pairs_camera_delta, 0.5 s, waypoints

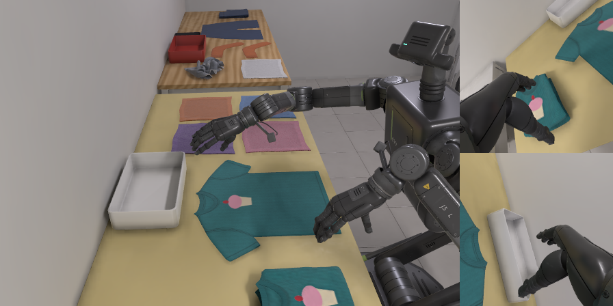R -64 -12 1240, -56 59 59, -69 7 -72, 96, tips 15 -12 123, 21 106 124, 4 106 125, -13 107 122, -28 104 102. L 264 178 883, 3 85 53, 100 -4 0, 96, tips 15 12 123, 21 -106 124, 4 -106 125, -13 -107 122, -28 -104 102. Base. Camera 823, -3 -85 -53

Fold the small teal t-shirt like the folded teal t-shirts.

R: position x=+32 y=+10 z=+62 rotation rx=-16.5 ry=+34.1 rz=-6.1 thumb thumb_x=+0 thumb_y=+0 thumb_z=+0 ring ring_x=+0 ring_y=+0 ring_z=+0 | L: position x=+0 y=+0 z=+0 | base forward=+0 left=+0 turn_left=+0.0
